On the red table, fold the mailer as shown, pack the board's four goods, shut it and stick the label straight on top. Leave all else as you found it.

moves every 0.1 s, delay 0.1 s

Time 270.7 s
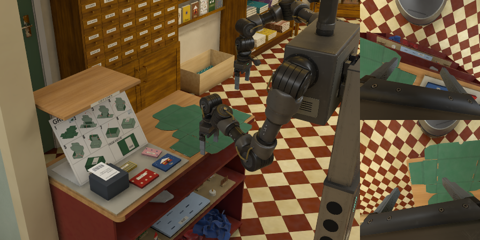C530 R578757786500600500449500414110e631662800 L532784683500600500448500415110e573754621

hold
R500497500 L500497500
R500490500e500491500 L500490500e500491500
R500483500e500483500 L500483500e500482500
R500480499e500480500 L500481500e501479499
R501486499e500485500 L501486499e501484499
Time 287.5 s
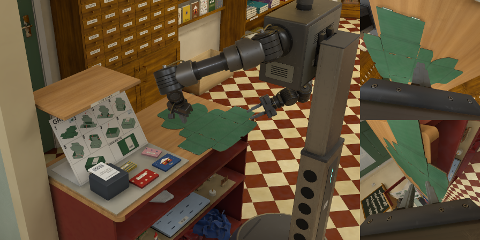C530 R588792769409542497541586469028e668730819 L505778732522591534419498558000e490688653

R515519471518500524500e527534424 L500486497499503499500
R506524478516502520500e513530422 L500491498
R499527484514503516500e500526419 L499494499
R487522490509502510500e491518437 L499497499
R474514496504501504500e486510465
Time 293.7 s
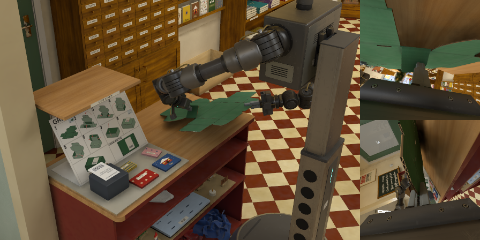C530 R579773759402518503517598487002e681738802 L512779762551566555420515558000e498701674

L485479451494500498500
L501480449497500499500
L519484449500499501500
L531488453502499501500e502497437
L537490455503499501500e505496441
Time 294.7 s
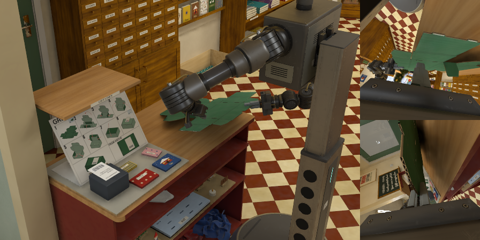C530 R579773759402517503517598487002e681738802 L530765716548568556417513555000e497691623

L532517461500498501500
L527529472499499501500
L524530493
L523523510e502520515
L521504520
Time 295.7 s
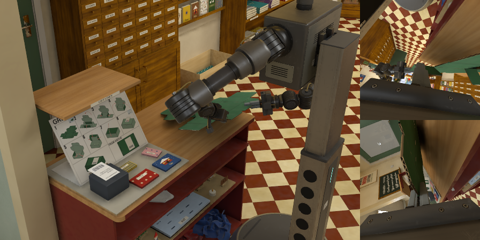C530 R579772759402517505516598486002e681738802 L550765713546567559416512552000e503696616

L518492540
L524501538
L525507530
L521510520e503517526
L512508509
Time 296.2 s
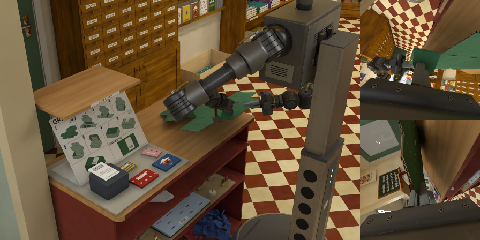C530 R579773759402517503517598487002e681738802 L559764730546566559416512552000e500704632

L505503503
hold
L500500500
hold
L495498496
L486493488
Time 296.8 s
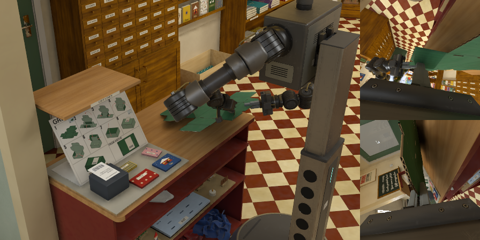C530 R579773759402518503517598487002e680738802 L561765732546566559416512552000e501706636

L474488478499500501500
L465483470498500501500
L460484466499501501500
L456489466
L454499467501502500500
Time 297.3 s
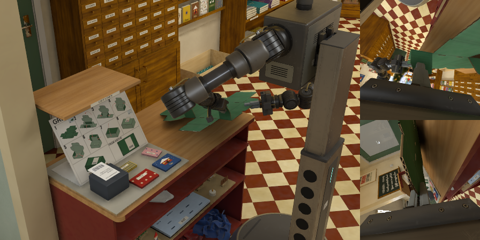C530 R579773759402517503517598487002e680738802 L548759721546568558416512552000e499695623

L454509469501502499500
L454516471502503498500
L453520474503503497500
L453524479504503497500e498498502
L455529485504503497500
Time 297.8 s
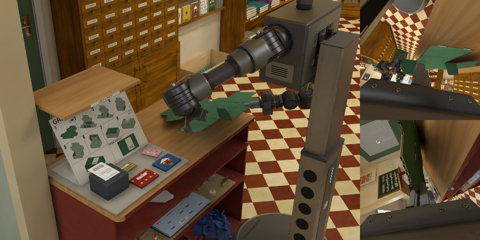C530 R579773759402517503517598487002e680738802 L525763705550565558418512556000e501686611

L461535492503503498500
L473542496502503498500
L490540503
L507533511
L519519520
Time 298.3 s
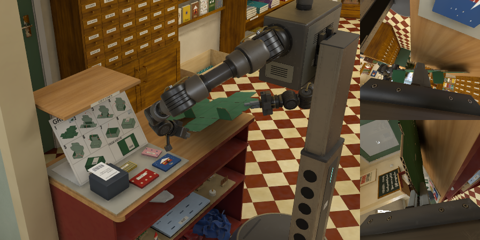C530 R579773759402518503517598487002e681738802 L510781701555559559422513561000e499694621

L524506527
L521489529499500502500
L515474527498500503500
L512465525497500503500
L512465527497500502500
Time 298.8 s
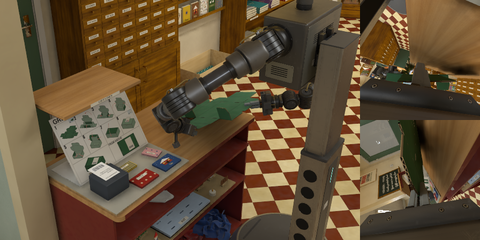C530 R579773759402517504517598487002e681738802 L518781713554561558422512561000e499698626

L517471531
L519476536e493498521
L520481539500501500500e493501527
L520484541e495505532
L522490541e498509534
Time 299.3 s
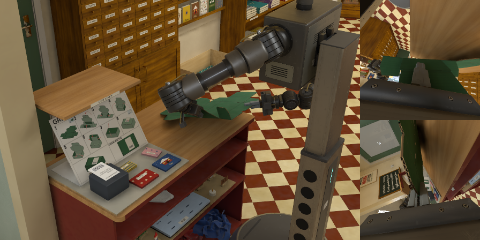C530 R579772759402517504516598486002e681738802 L526768729553564556421512561000e495695634

L524498541e501512536
L524504536e503514534
L522504529e504512527
L516502519
hold
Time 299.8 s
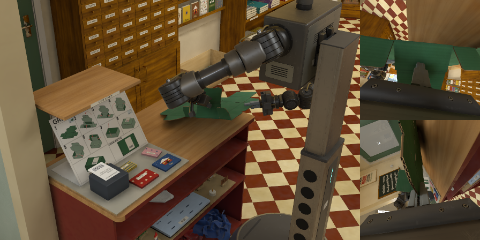C530 R579773759402517504517598487002e681738802 L537766747553564555422512561000e495701650

L502500502
hold
hold
L493498489501499496526
L486495476502498493500
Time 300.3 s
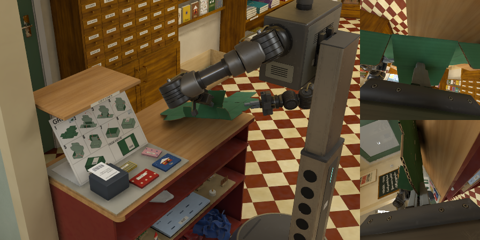C530 R579773759402517504517598487002e681738802 L538766750553564555422512561000e496701652

L477494460502498489500
L474492452503498486500
L477493448505496486500
L488494450508493488500
L513498460513488493500
